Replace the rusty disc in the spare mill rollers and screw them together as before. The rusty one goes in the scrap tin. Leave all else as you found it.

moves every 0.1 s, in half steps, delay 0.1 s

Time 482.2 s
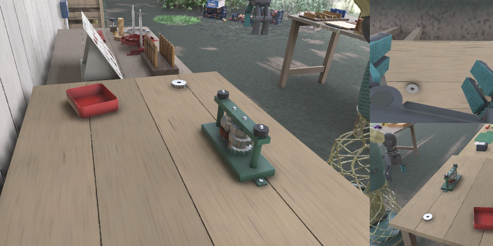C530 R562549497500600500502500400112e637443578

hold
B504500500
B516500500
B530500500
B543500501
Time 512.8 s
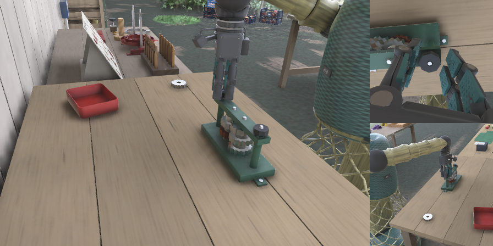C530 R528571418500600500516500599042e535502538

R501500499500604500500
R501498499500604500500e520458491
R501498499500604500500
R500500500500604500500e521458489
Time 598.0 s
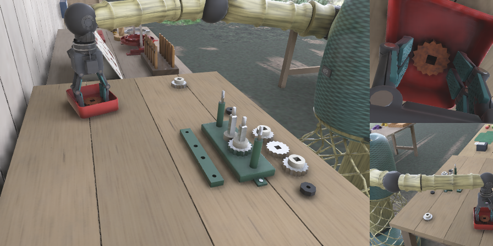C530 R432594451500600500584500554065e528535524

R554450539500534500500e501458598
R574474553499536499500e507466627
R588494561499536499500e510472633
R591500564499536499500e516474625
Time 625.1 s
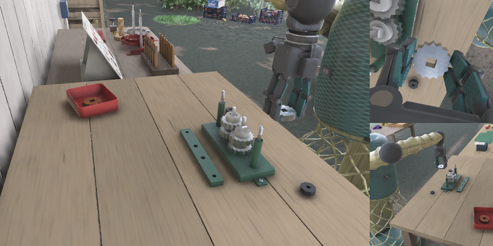C530 R560570395500600500595500530055e539501513

R410472481e498506493
R409492480e497514489
R430510484e495518487
R454522490500498503500e495518490
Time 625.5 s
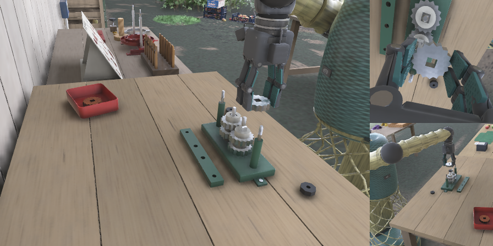C530 R541565391501600501595499530055e538501512

R480516495
R496506499
hold
hold
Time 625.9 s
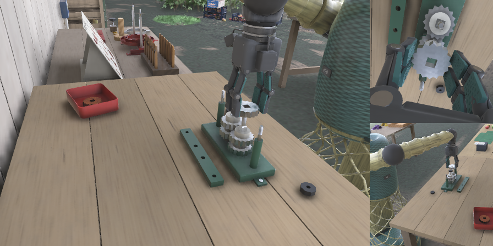C530 R537568390500600501595500531055e538504510

hold
R500498500
R500508500
R500528500
R500540500
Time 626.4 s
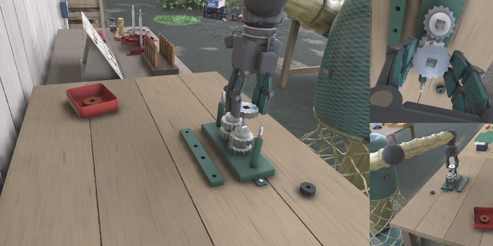C530 R537568390500600501595500531055e538504510

R500540500e492524500
R501534501
R501528501
R500516500
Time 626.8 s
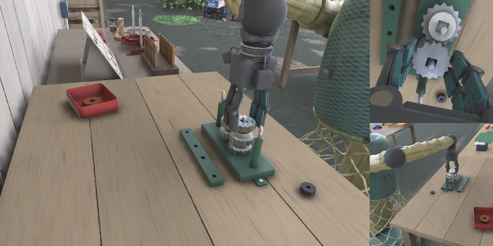C530 R537578390500600500595500531055e536508510

R500508500
hold
hold
R501500501500500500515
hold
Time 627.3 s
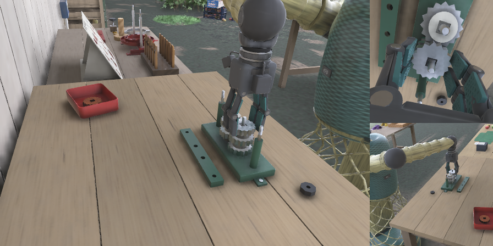C530 R537580390500600501595500531055e536509510

hold
hold
R500494500
R500474500
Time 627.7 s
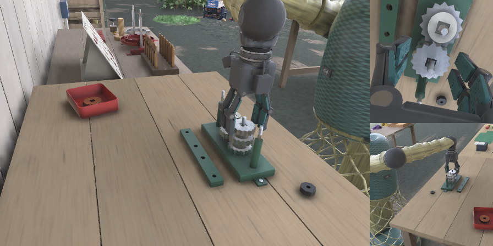C530 R537580390500600501595500531070e536509510

R496450499500500500480e506482503
R477434498e506482503
R453436497e507482498
R428462495500502500500e503496494
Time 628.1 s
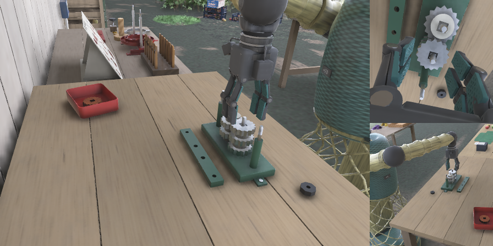C530 R535570390499600500595500531051e537506510

R413496493500502500500e497516489
R416534495e492532485
R432564496e490542488
R460584496e487548490
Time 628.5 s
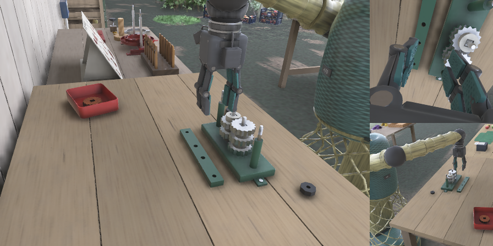C530 R518568389500600501595500530050e537508508

R483592498e487546496
R496580499e490538499
R500558500e493530499
R503530500
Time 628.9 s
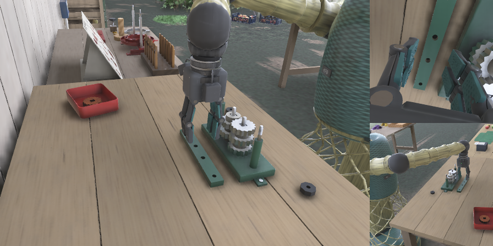C530 R513584389500600501595500530050e534518507

hold
hold
hold
R500520500
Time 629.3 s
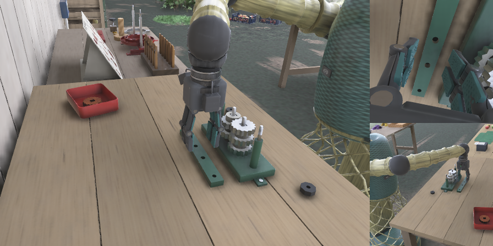C530 R513590389500600500595500530050e534520507

R499538501500500500494
R499540501
R500528500
R501514499
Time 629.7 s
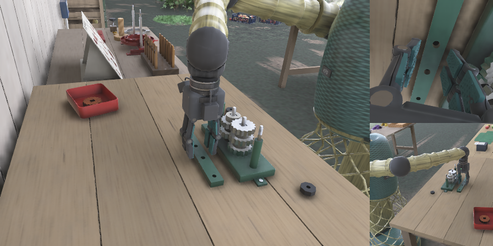C530 R513595389500600501595500530044e533522506

hold
hold
R501500501500500500460
R501500501500500500460e497508503
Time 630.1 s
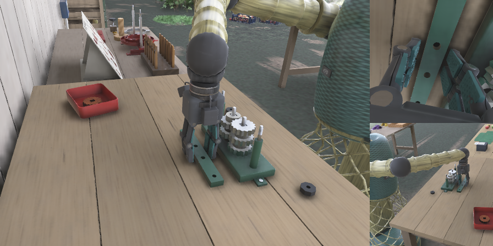C530 R513598389500600500595500530044e533523506

R500500500500500500460
R500500500500500500470
hold
hold
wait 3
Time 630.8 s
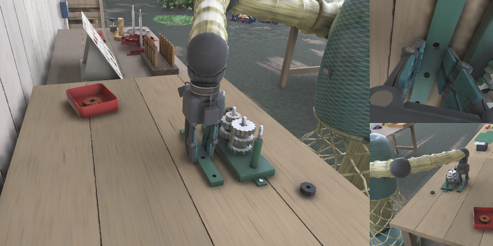C530 R513598389500600500595500530030e533524506

hold
R500502500
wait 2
R500476500
R500448500
R500418500e507464501
R500402500e510458501
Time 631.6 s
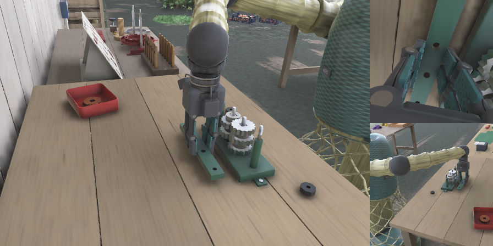C530 R513591389500600500595500530030e534521507

R501398501e511454500
R509400503e513452504
R533414509
R557434518
